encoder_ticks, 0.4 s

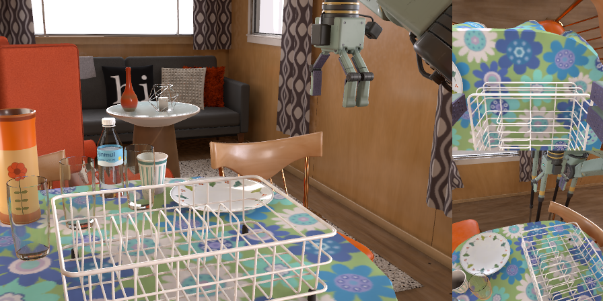R joints -15 118 62 104 -125 -107 -102, 493 -287 1054, 0 0 -100, 0 100 0, 120. Torso joints 572. Camera 1006 504 1200, -35 -90 -26, -93 36 1
1880,3387,2748,3231,622,828,888,120,572

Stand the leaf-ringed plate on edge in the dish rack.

1950,3395,2808,3246,689,834,932,68,572
